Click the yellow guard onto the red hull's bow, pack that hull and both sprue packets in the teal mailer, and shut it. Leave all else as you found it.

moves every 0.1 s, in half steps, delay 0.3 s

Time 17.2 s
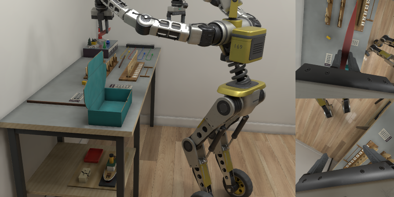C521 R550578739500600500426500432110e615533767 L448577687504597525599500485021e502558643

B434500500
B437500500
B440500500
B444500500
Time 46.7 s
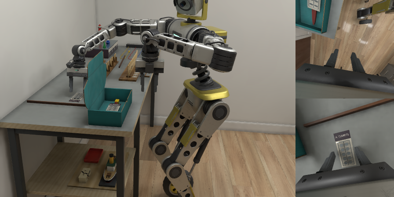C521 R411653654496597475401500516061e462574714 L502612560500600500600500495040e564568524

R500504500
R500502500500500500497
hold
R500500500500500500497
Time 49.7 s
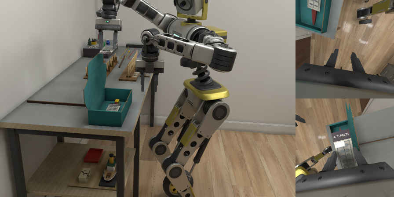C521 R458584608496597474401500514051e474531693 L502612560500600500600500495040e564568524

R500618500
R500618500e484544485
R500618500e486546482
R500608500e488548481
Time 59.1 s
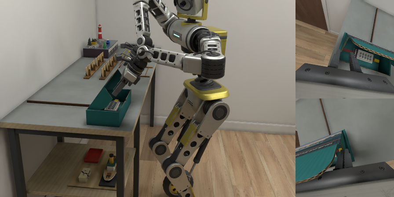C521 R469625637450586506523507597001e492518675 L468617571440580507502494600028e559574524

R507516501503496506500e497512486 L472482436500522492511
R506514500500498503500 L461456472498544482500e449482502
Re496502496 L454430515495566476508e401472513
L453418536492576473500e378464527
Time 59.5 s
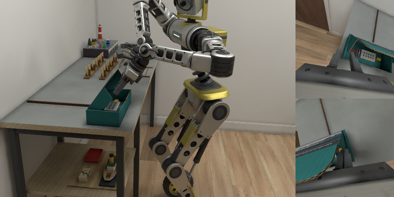C521 R470626637447585506522506597001e492519673 L467614559442581510507494600039e563572524

L461422543489578474511
L481438559483578477500
L502458575481576480513
L524480590478572483500
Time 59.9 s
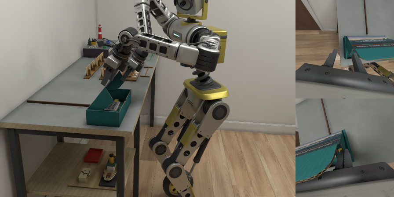C521 R470626637446584506521506598001e493520672 L457599561467590528552492585058e539565529

L539496603478572485513
L544504608475570488500e447476546
L542506606476568491510e446470553
L538510597477564495500e453464554
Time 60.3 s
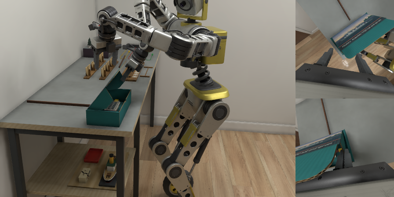C521 R470626637446584506521506598001e493520672 L459591579497597524589491545083e522559539

L533524582480554498500e461476548
L524548551487534499500e476504527
L515570522496516499500e490524505
L510584504500504500500
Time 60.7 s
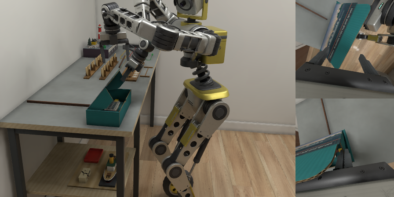C521 R470626637446584506521506598001e493519672 L468592601510599504599490498094e512553551

R500506500498500496526 L508582500
L504552498
L501518499
L501504499
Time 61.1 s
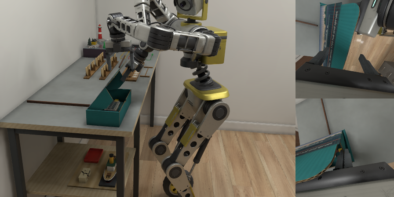C521 R470626637446584506521506598002e493520672 L472608606510599498599489487094e511560550

R504496498
R517476496e488496522
R530454497e490488534
R531450501
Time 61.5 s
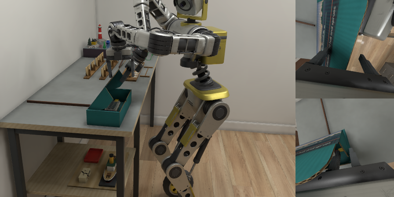C521 R470627637447585506521507597027e492520673 L472612606510600499599490487094e511561550

R527456506
R520474526
R509490552501500499500 L501502501
R496504575500500494500 L508508500
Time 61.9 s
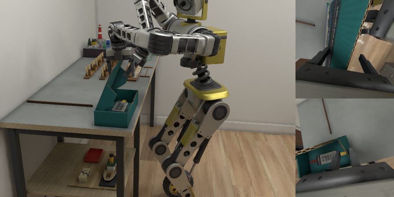C521 R476618637447585506521507597027e492516679 L472612606510599499599490488094e511561550

R480510582497498492506 L518516498
R446516565493496478500e461510611 L520520496500500500500
R414516535487494467505e446538630 L520526496500500500500
R400518514487492464500e432576630 L520530496
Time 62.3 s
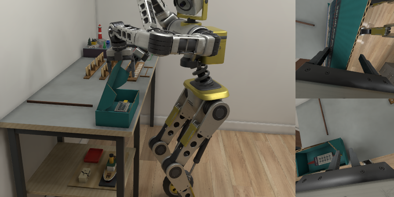C521 R477616649449586505521507598030e490513693 L473613606510600499599490487094e512562548

R404520501487492467517e430604609 L522534496
R416524480489492471500e438608565 L528540496498502493500
R426528457489492476522e451588509 L528546496
R437534429489492482500 L529554494499500489500
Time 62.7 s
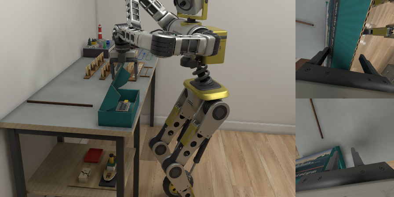C521 R459620656471596495518511598052e477528719 L476615606505600500599495488095e514562546

R445536409489492485521 L534560493
R452538399490492488500 L536568493496502480500
R457542399491494489505 L541574491
R471552414494496492500 L545582492497502473507
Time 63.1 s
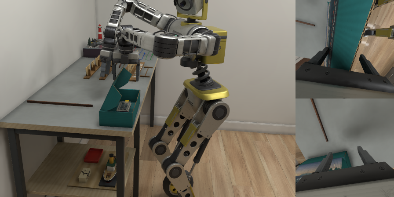C521 R444627645489598486516516597092e467545714 L477616606497600501599503488097e516563544

R484560431496496496500 L548588492
R502488510501500501500 L497502497501500499509
hold
hold
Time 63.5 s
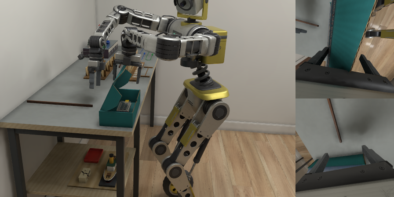C521 R436637627497598480514520597103e463559698 L477618606488599501599512489099e518564542

hold
hold
R500500500 L500508500
L500506500500500497500
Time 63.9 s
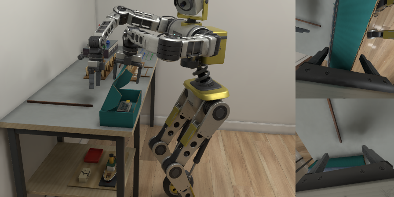C521 R437634630497598481514519597103e464554703 L476617605488599502599512489097e518564542

L500504500
L500504500
L501502499
hold
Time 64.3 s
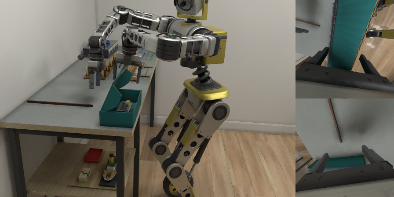C521 R437634630496598481514519597103e464554703 L477617605489599501599511489097e518564542

L494492500500500500507
L482476502
L466460504500500500506
L451448506
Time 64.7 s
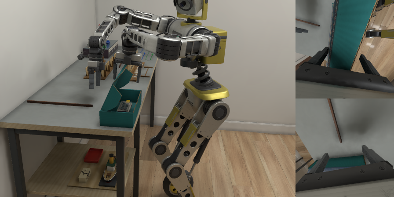C521 R437634630496598481514519597103e463554703 L477616605490599501599510489097e518564542

R507482520503496500489 L450434501
R517448553506488500500 L461418492e492458517
R525422577509482502487 L478406480e503456508
R529414584510482501500 L489400471500496500500e511456502
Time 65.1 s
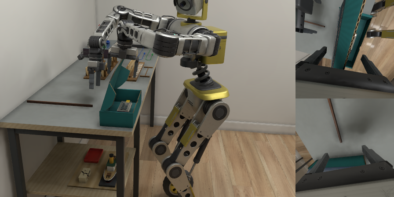C521 R437633630497598481513519597103e464553704 L469607606490600501599510489109e514559547

R534414575513480501488 L495418452503486500489e522466491
R544414562513480501500 L498448428506470500500e536484473
R556412546513480501488 L503476405507456498479e546502458
R566410531513478504500 L505494394510446498500e553510454
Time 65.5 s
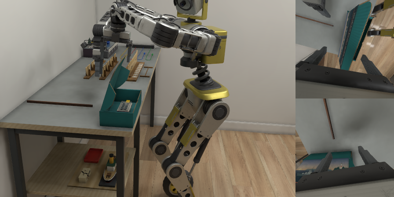C521 R442617646497599487501513599070e469541720 L464586601490600501599510491109e516549547

R576420512513476504488 L505502388510440501485
R582436494513478504500 L505504385510440501500
R587460473511480502490 L507512401510440501485
R591486451511482502500 L511526429509438502500
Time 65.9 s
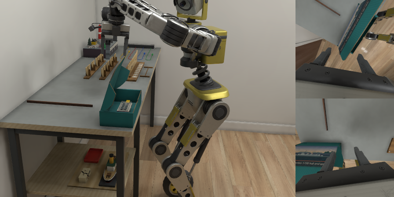C521 R453600655496600494487505599058e475534726 L464581583490599504598509520082e524550540

R573502453509486502500e506470437 L514540456509438505484
R534504474e506482467 L516548474507438507500
L514540491506452505500
L506520500503478503500
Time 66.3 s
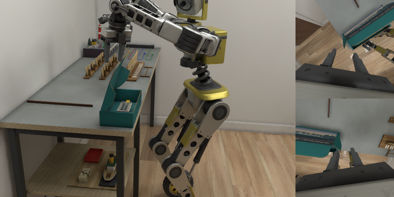C521 R474591648493600503471495595036e479524716 L467585561486599506574506567038e538556531

hold
hold
hold
L500500500500500500500
